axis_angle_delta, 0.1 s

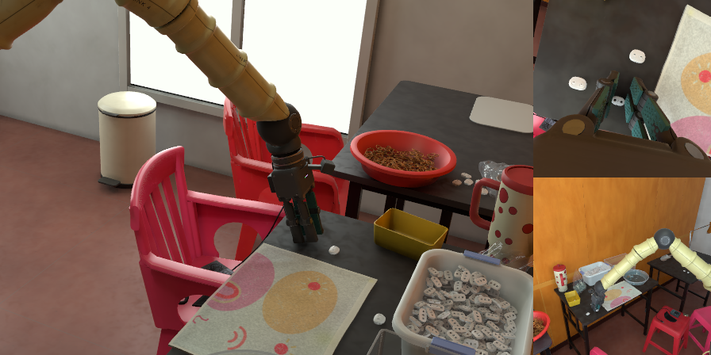R 896 -316 26, 25 -24 -94, -70 -72 0, 22. Camera 319 -1402 764, 36 82 -45, 93 -37 7

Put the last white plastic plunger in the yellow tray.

position: 0.2 -0.1 0.3; rotation: -0.07 -0.09 -0.99 0.3; gripper: 1.5
